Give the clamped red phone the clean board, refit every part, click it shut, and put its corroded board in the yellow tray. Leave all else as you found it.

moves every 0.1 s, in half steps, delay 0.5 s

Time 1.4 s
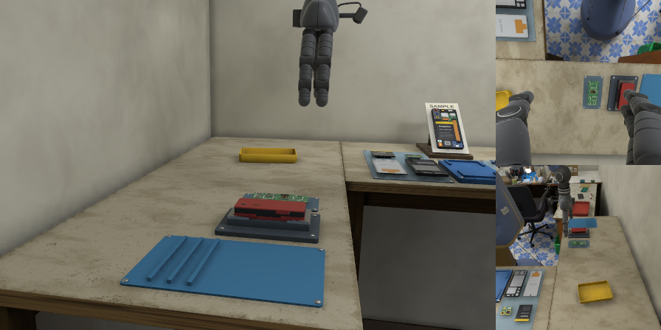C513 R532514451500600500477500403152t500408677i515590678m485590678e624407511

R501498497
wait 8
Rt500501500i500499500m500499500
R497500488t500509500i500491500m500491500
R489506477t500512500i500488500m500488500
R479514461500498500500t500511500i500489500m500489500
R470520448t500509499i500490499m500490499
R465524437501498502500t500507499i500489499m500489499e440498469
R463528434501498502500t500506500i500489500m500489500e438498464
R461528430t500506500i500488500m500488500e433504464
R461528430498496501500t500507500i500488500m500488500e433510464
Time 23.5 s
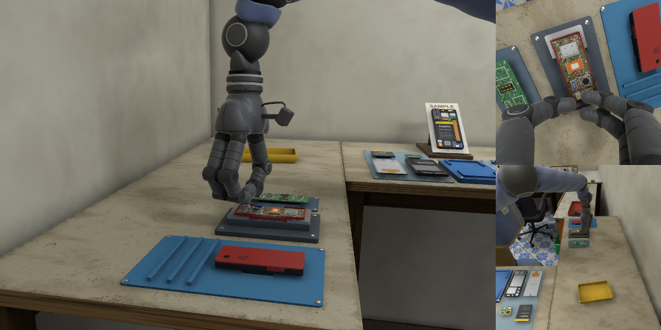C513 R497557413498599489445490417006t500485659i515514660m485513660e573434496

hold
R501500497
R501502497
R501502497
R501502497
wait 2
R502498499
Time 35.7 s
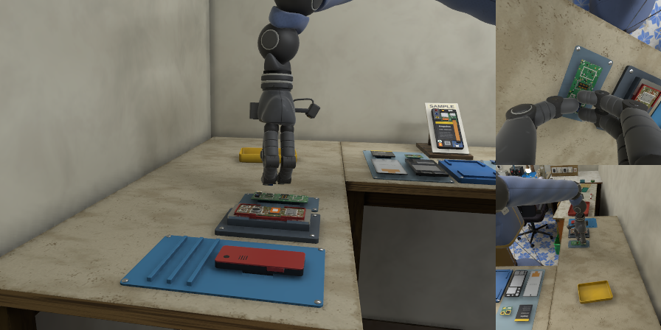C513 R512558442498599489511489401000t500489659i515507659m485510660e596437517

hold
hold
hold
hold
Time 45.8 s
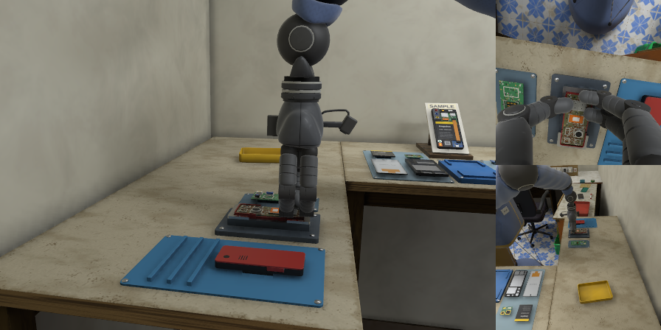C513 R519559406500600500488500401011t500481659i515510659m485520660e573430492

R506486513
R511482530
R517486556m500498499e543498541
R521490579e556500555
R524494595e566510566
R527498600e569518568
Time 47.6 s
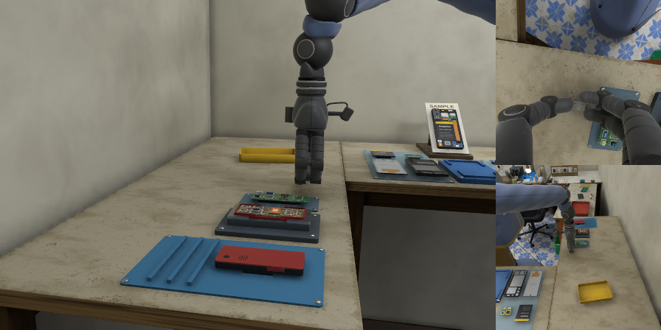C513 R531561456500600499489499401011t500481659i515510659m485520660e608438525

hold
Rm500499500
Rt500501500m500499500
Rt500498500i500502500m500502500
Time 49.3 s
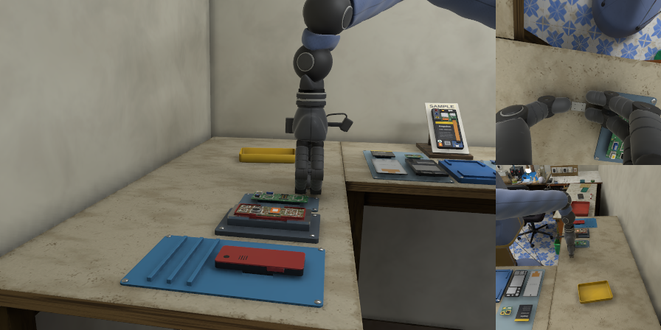C513 R531565458500600500488500401022t500477659i515521660m485521660e607440526

R484474468500464500500t500497502i500502501m500502501
R479478461502462499500i500501501m500501501
R478484455502462499500m500501501e464480468
R477490453500464500500e465482470
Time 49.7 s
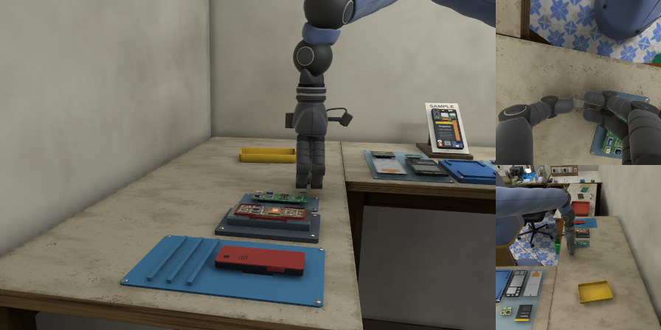C513 R531562457500600500495500400013t500482657i515517658m485518659e608438525

R477492453498464501500
R477494453500462500500
R477498453500464500500
R476498452500464500500
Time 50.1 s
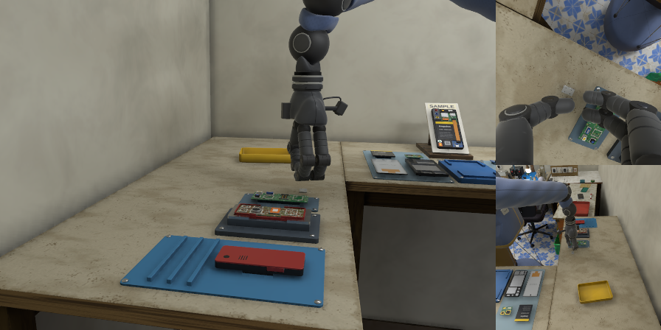C513 R527556450500600500525500403013t500482658i515517660m485517660e602432518

R476496452498462501500e465490466
R477496453499464503500
R477496453501464502500
R477498453500464500500
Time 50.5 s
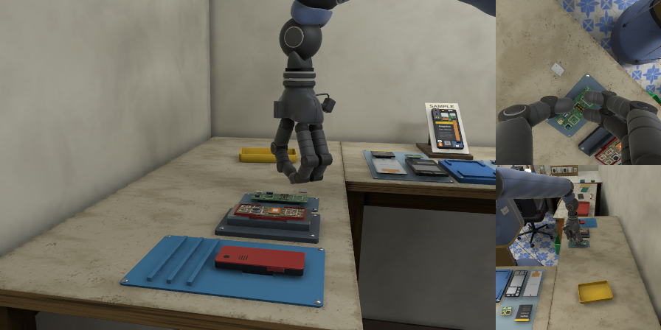C513 R522555441500600500548500412014t500481658i515517660m485517660e596429513

R474498452500462500500
R475496454500462500500e469492464
R478496455498464501500e471492463
R478498455498464501500
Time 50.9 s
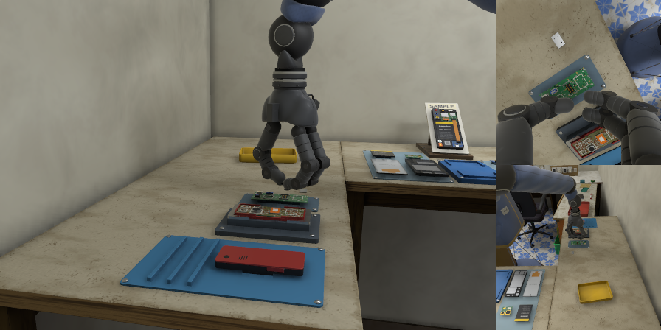C513 R517556431500600500570500429014t500481658i515517660m485517660e588427504

R480498459500464500500
R481498462501464502500
R483498466499464503500
R487498469500464500500
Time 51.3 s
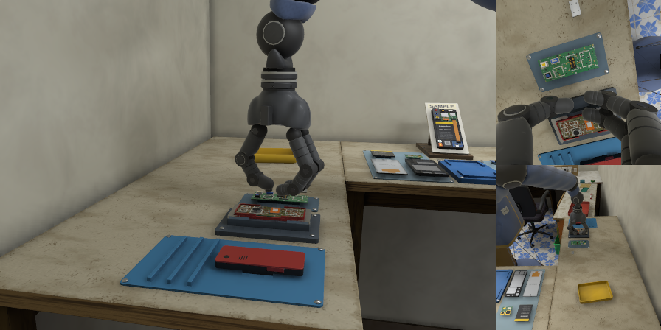C513 R512556421500600500588500452014t500481658i515517660m485517660e580425495

R489498472500464500500e484492472
R489500477500464500500e489492477
R491500482500470500500e489498483
R495502485500480500500e491502491
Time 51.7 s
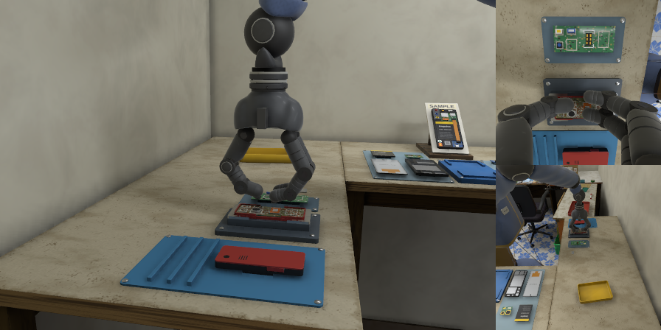C513 R507556412500600500597500477014t500481658i515517660m485517660e574423487

R497502490500490500500
R500504496
hold
hold
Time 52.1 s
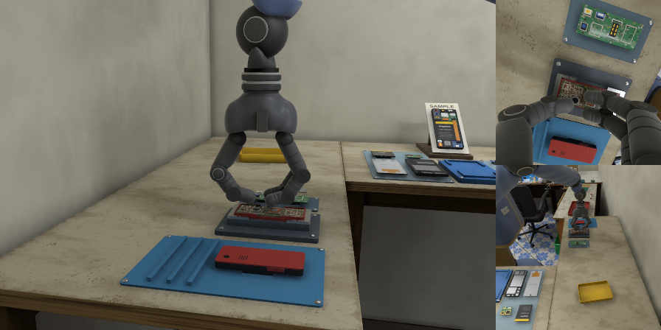C513 R504556406500600500600500505014t500481658i515517660m485517660e571421481

hold
hold
hold
hold
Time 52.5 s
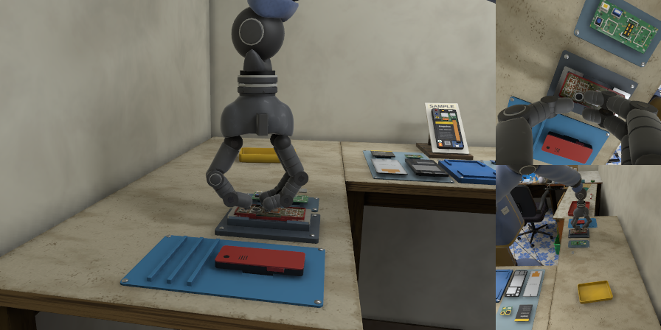C513 R503557404501600500599499515014t500481658i515517660m485517660e569421479

R501500497
R501504497
R501506497501500502500
R501504497
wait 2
Rt500504501i500496500m500496500
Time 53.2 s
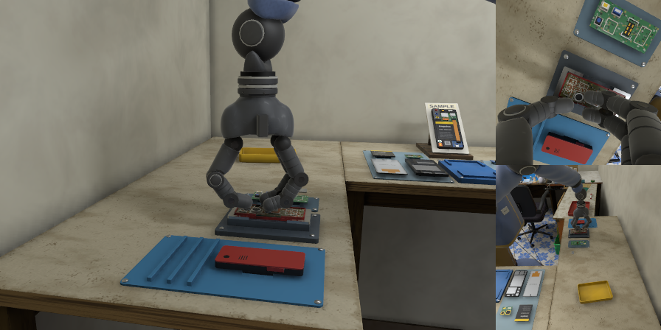C513 R503557404501600500599499514014t500481658i515517660m485517660e569421479

Rt500505501i500495500m500495500
Rt500505500i500495500m500495500
Rt500500499i500499500m500495500
Rt500499499m500495500
Rm500495500
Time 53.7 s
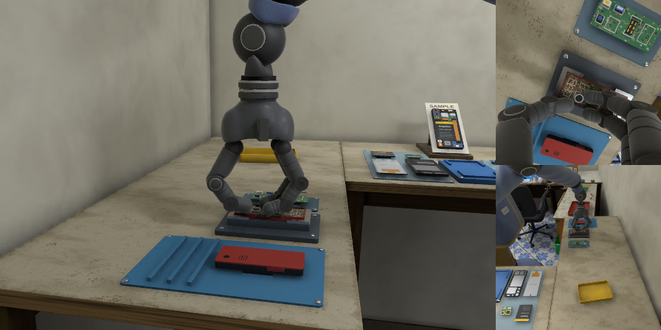C513 R503559404500600500599500515013t500481658i515517660m485517660e569422479

Rt500501500i500498499m500500499
hold
Rt500502500i500497499
Rt500502499m500501500
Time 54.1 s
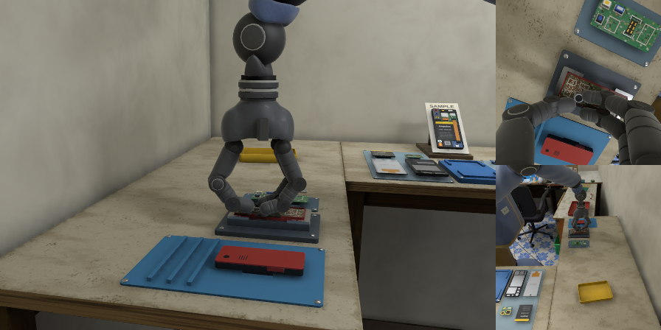C513 R503559404500600500599500514007t500484659i515515661m485512660e569422479

hold
hold
R501494497
R503488501
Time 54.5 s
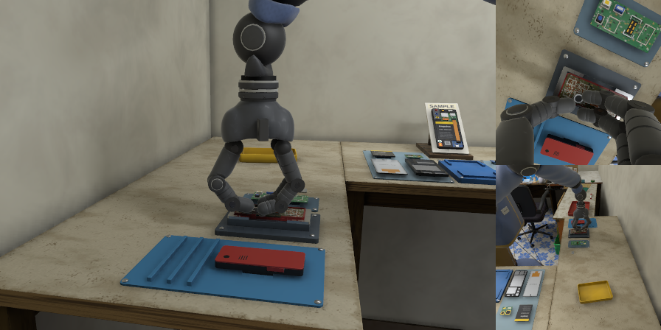C513 R503559404500600500599500514006t500484659i515515661m485509659e569422479

R506484513
R510484529
R514488556e534498541
R520492577e541520569
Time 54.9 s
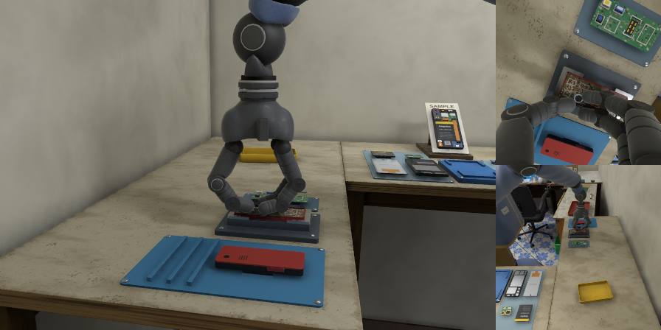C513 R503559404500600500599500514006t500484659i515515661m485510659e569422479

R523496587e544538585
R521500588e542532573
R519506575e537530562
R517512556e524546557
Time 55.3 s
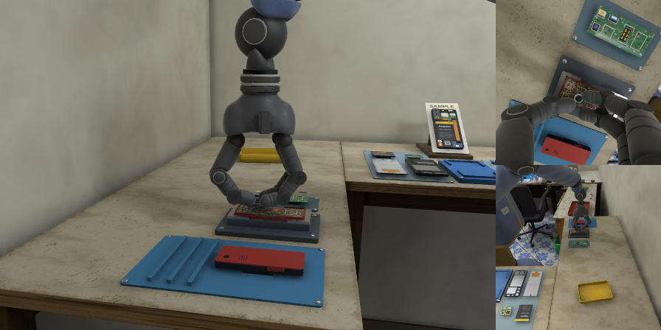C513 R504556408500600500599500514006t500484659i515515661m485510659e572421482

R510520535e509544540
R503520516
R501514502
R501506497500500500500
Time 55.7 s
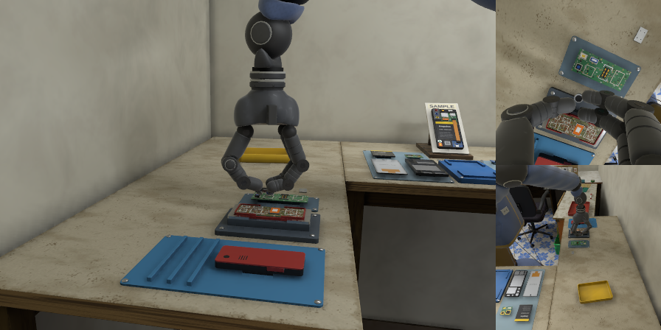C513 R508556429499600499599501514006t500484659i515515661m485510659e583427501

hold
hold
hold
hold
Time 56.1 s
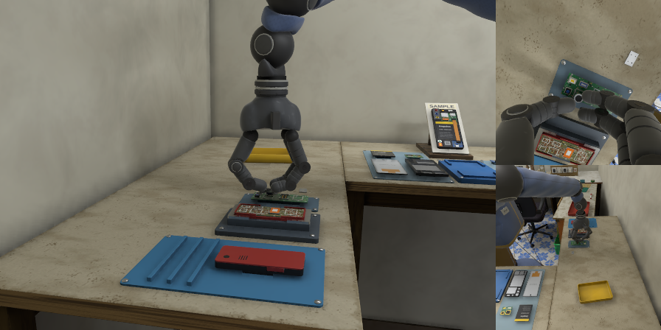C513 R510560435500600500599500514006t500484659i515515661m485510659e584433506

hold
hold
R501500497
R503502496500502500500
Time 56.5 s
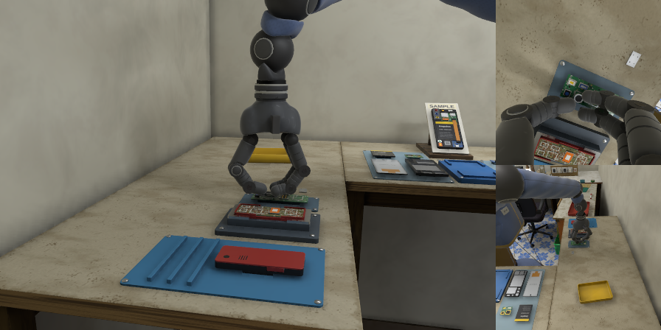C513 R510561435500600500599500514006t500484659i515515661m485510659e584433506

R503502496
R501502497
R501502497
R501502497
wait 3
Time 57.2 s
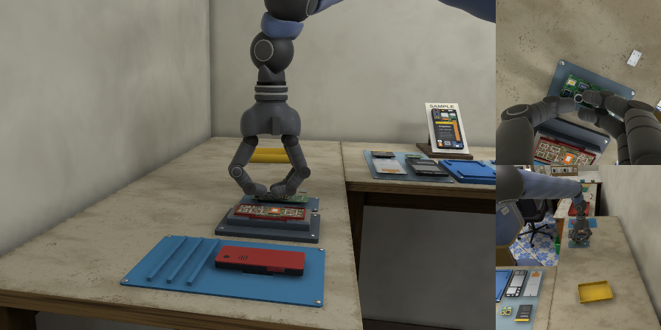C513 R510562435500600499599500514006t500484659i515515661m485510659e584434506

hold
hold
hold
Rt500501499i500499499
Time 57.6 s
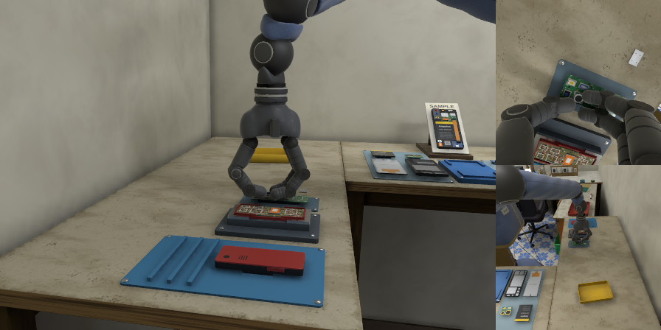C513 R510562435500600499599500514006t500484659i515515661m485510659e583434506

Rt500501500i500499500
Rt500498500i500502500m500502500
Rt500497500i500503500m500503500
Rt500496500i500504500m500504500
Rt500498500
Ri500503500
hold
Ri500502501
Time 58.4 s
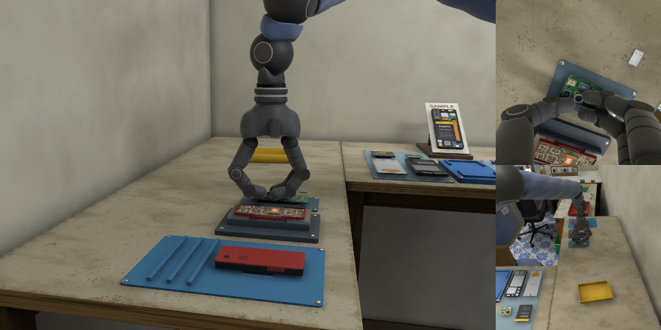C513 R510562435500600499599500514006t500484659i515515661m485510659e583434506

hold
hold
R502494499i500500501
R501488497
R501478493i500499500m500502500
